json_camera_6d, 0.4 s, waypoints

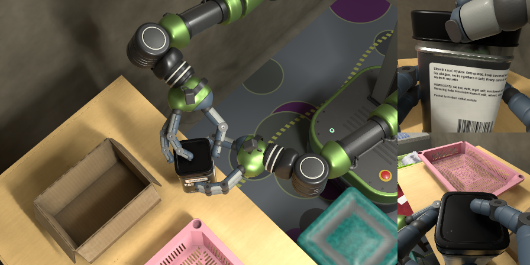R -4 41 1187, 12 99 5, -99 12 -9, 56, tips 0 -38 144, 12 16 142, -12 53 146. L -2 73 1249, -98 21 1, -19 -89 42, 67, tips 0 41 145, 12 -43 147, -12 -43 146. Camera 2421, -10 -41 -91
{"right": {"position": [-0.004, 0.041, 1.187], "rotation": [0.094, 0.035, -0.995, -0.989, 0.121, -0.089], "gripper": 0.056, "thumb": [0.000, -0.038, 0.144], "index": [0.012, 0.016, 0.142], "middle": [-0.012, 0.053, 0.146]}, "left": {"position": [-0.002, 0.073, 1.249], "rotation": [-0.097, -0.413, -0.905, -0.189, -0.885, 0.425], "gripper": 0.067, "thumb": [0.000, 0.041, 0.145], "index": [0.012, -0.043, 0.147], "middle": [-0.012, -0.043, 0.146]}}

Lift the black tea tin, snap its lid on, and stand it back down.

{"right": {"position": [-0.003, 0.045, 1.193], "rotation": [0.095, 0.034, -0.995, -0.989, 0.122, -0.090], "gripper": 0.041, "thumb": [0.000, -0.010, 0.138], "index": [0.012, 0.016, 0.142], "middle": [-0.012, 0.011, 0.139]}, "left": {"position": [-0.002, 0.072, 1.246], "rotation": [-0.097, -0.414, -0.905, -0.188, -0.885, 0.425], "gripper": 0.053, "thumb": [0.000, 0.010, 0.137], "index": [0.012, -0.016, 0.142], "middle": [-0.012, -0.016, 0.142]}}
